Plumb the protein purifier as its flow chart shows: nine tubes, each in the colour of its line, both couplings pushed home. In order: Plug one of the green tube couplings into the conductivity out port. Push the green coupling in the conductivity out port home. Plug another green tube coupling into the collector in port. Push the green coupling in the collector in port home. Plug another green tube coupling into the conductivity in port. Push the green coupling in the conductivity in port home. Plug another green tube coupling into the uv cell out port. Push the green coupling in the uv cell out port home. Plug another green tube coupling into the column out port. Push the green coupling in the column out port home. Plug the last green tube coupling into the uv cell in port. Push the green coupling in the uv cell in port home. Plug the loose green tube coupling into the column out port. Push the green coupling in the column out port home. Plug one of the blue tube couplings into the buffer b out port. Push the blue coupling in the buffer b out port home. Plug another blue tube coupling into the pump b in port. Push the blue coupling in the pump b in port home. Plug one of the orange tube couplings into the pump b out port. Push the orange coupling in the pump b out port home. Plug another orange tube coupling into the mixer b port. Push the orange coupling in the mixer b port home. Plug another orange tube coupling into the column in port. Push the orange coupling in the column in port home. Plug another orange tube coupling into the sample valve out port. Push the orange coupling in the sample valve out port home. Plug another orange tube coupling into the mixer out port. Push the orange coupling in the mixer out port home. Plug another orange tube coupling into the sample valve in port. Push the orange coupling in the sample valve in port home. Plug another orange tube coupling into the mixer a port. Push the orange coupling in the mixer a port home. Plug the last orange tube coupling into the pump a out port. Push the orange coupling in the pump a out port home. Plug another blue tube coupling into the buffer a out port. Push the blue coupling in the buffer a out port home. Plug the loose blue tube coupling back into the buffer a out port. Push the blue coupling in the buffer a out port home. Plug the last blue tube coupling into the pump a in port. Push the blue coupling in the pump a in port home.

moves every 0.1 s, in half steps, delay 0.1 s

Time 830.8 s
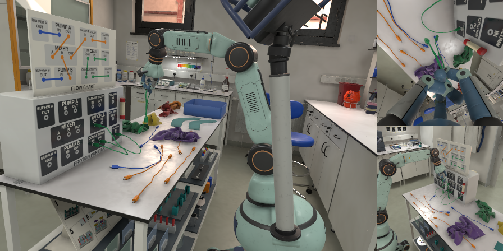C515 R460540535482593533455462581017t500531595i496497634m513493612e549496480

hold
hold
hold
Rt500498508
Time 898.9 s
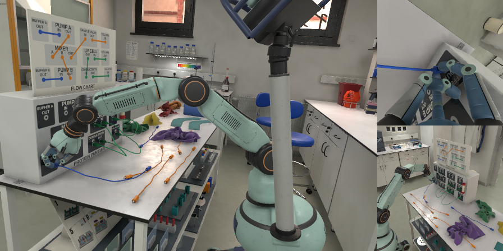C515 R390598451447584515420445524021t500528602i514499640m486499640e506528459

R500502500i508507503m492507503
Rt500500499i500506506m500506506
Ri495504504m505504504
Rt500500501i495503504m506502504
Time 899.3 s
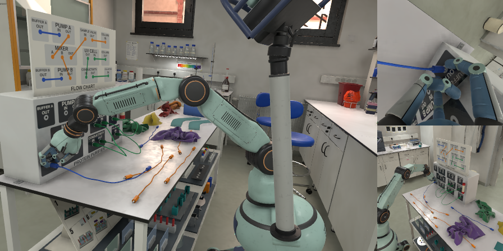C515 R390598451447584515420445524034t500528602i522507644m478507644e506527459

Rt500500501i496502502m504501502
Rm502501502
hold
hold
R507474499t500471535i504502501m496503500
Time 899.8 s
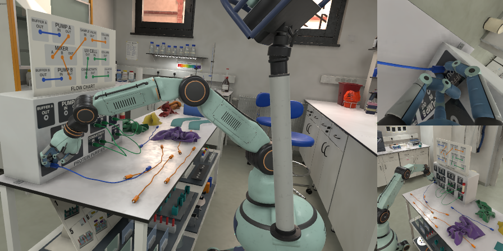C515 R390598451447584515420445524029t500528602i517510646m483509647e506527459

R513450496t500455542
R516452496494500503500t500457533
R511468497486500508500t500471513i502501500
R508480500470502518500
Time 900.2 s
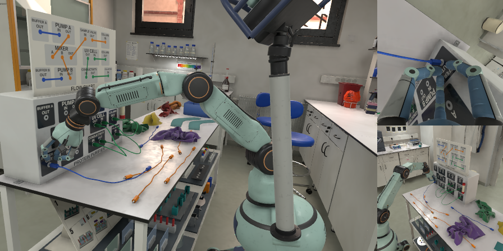C515 R392590451447584513420445525022t500489642i520511647m480512647e509523460

R511486500455506525500
R514494500449512531500
R513504499449520534500
R507512499452528536500
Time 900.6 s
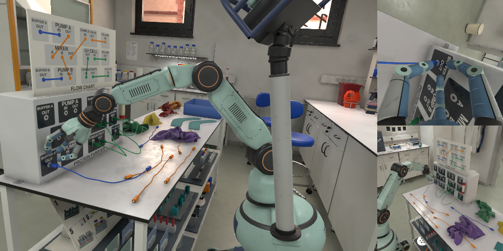C515 R394587450433574493432442544032t500476646i521512647m479512647e518514466

R504516499457532537500
R501516499466534534500
R500516500476538532500
R497518503481542532500
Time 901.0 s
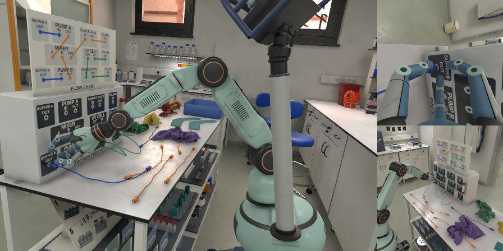C515 R395589449414551490460447575032t500476646i521512647m479512647e521512467

R496522501486548534500
R496528499490550532500
R496532499496540524500
R496534499500526514500
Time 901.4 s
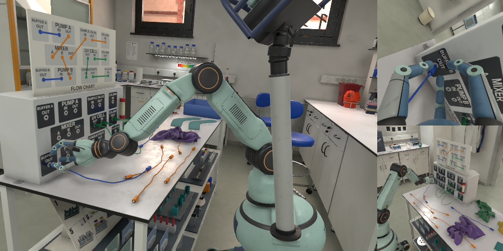C515 R394593450406529516500452588032t500476646i521512647m479512647e515518460

R494532500
R496522499
R500510500501500499500
R500502500
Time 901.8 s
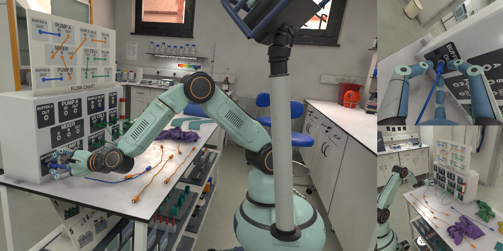C515 R393600451407524527513452587032t500476646i521512647m479512647e509524455

hold
hold
R499500499500500503500t500504501i495497500m504497500
R497500497
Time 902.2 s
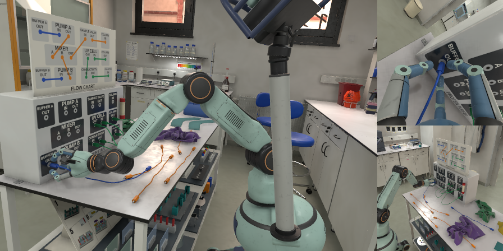C515 R393600451407523527513452587031t500477646i520511647m480512647e509524455

Rt500505500i495497500m504497500
Rt500506500i495497500m505498500
Rt500506500i495497500m505498500
Rt500505500i495497500m505498500
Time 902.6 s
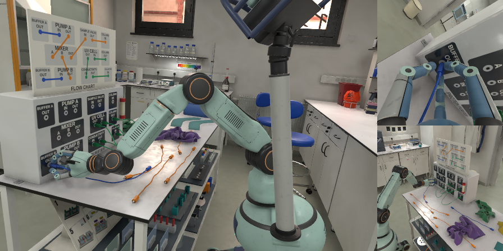C515 R392600450407523527513452587017t500484647i514508647m485509647e509525455

R499500501t500506500i495497500m505497500
Rt500506500i494497500m501499500
R497500500t500502499i497499498m503498498
Rt500515491i480489486m521488486
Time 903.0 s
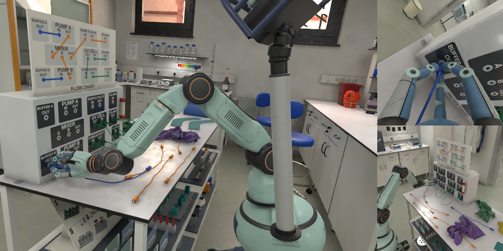C515 R393600450407523527513452587011t500488648i511506648m486508648e509525455

R496502501t500528480i466480469m536479469
R496502501t500531476i463479463m538478463
R493502501t500532475i462478461m539478461
R489502503t500533473i460477456m541476456
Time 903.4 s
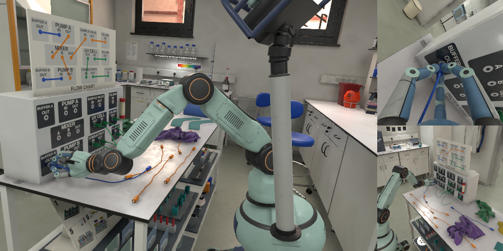C515 R392600451406523527513452587007t500490646i509505646m489507646e509525455

R484502504
R482504504
R477504506t500532474i461476457
R476504507
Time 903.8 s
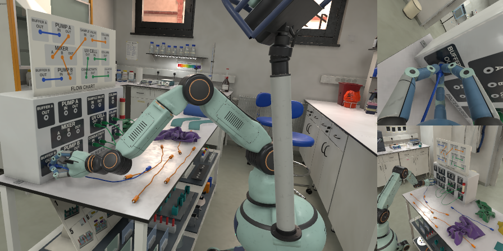C515 R391600451407523527513452587006t500490645i509506645m489507646e508526455

R480506506
hold
hold
R491504503
R497504500
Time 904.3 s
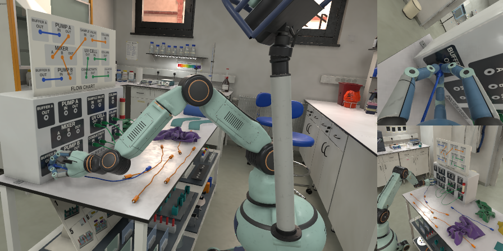C515 R390600451406523527514452587006t500490645i509505645m489506645e508526455

R500504500
R503502500
R503502500
hold
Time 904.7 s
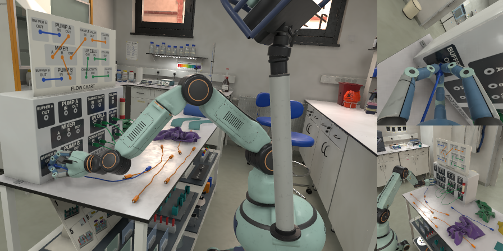C515 R390600451406523527514452587006t500490645i509505645m489506646e508526455

hold
Rt500519489i476486483m524486483
Rt500499500i499500500m501500500
Rt500498500i501501500m498501500
Rt500496500i503502500m497502500
Rt500491500i509505500m492504500
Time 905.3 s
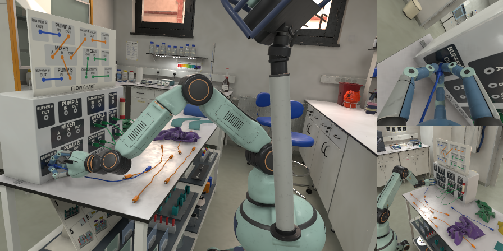C515 R391600451406523527513452587012t500487646i512506646m487508646e508526455

Rt500489501i510506500m491505500
Rt500493501m494503500
Ri503502500m498501500
Rt500499500
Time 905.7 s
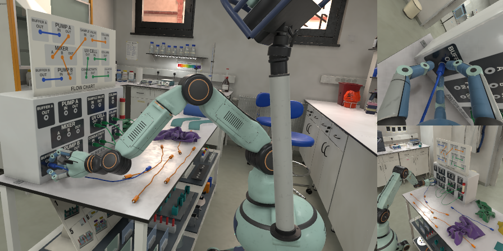C515 R391600451407523527513452587031t500477647i520511646m479512646e508526455

hold
R510488499500498500500
R528468495
R555460499490492493500
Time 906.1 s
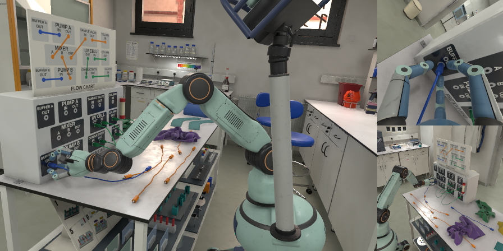C515 R392598451406523526513452587032t500476647i521512646m479512646e509525455

R578468510475482483500
R590480523463478472500
R590490529458480463500
R580496530461488463500
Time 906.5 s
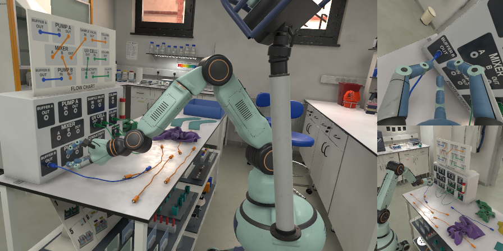C515 R411592453410543505493473596032t500476647i521512646m479512646e528506466

R561498527470494467500
R545500520478498469500
R544500519480498469500
R552498530482504462500
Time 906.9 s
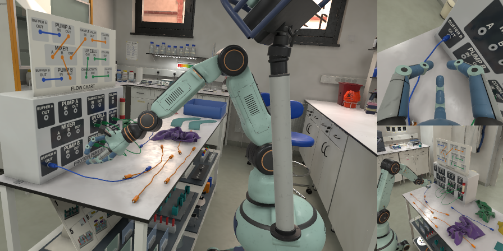C515 R422592457420560494487492599032t500476647i521512646m479512646e537501470

R562500540486510452500
R563500539493516448500
R561502539500522446500
R556502537509526449500
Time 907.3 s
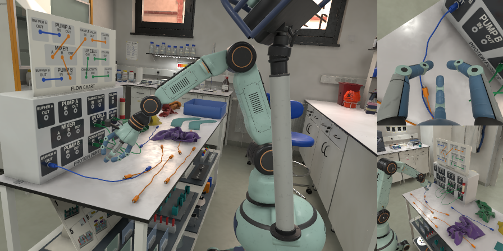C515 R438593466448585496497503600032t500476647i521512646m479512646e545497472

R554502534517528452500
R552504530524528456500
R551508529530530459500
R547510527534528463500
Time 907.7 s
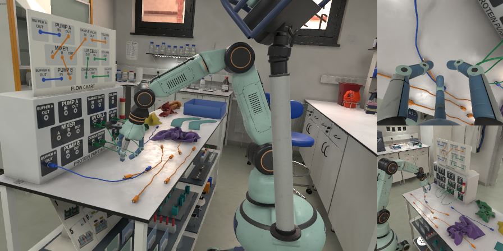C515 R449594472475596514514489598032t500476647i521512646m479512646e543498471

R547512527537528466500
R547516524540526469500
R547522524541524471500
R541528521541520473500
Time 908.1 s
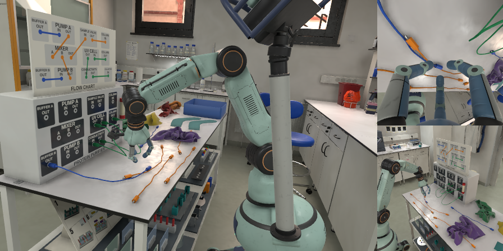C515 R461597480506589546529455584032t500476647i521512646m479512646e533503467

R534534517538516476500
R523536511530510479500
R511534506518506485500
R506524503511504492500
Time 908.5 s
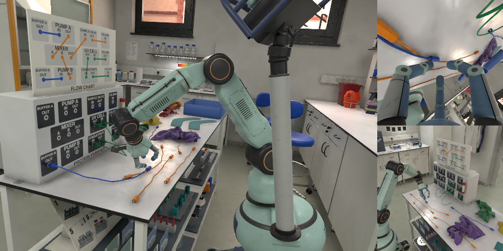C515 R467603484522576561528435571032t500476647i521512646m479512646e525509464

hold
hold
hold
Rt500507500i502501500m498501500
Rt500524494
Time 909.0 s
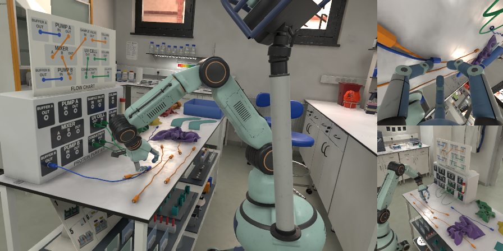C515 R467605484524573564527432568032t500476647i521512646m479512646e521511463

Rt500532483
Rt500534472
Rt500528470
Rt500519476
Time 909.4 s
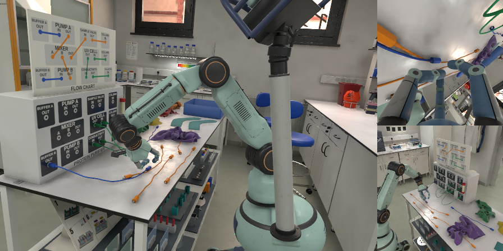C515 R467605484524573564527432568025t500510630i523513646m478513646e521511463

hold
Rt500503490
hold
Rt500500495
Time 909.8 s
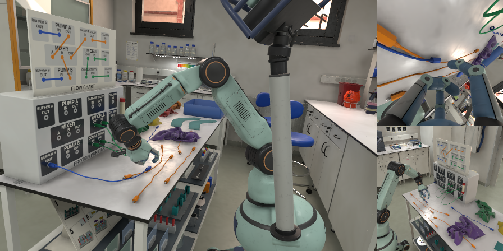C515 R467605484524573564527432568037t500528605i523513646m478513646e521511463

Rt500499497
hold
R500502500
R500510500499498499500
R497518500
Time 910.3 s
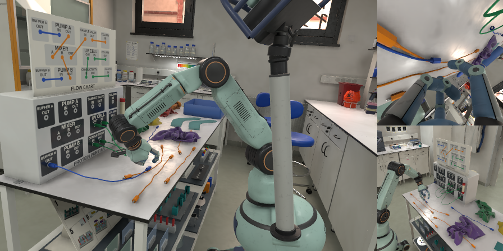C515 R467606484524573564527432568037t500528600i523513646m478513646e521511463

R497526500t500500501
R497530500t500501501
R497526500t500501501
R497518500t500501501
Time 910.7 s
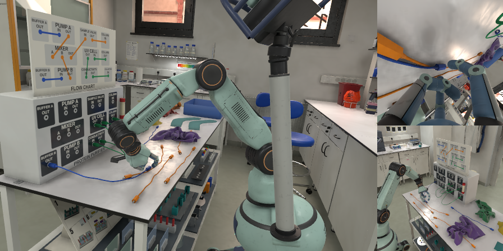C515 R467611484524573563526432569037t500528601i523513646m478513646e519514462

R490510504t500500501
R482504507
R477500508
R474500508
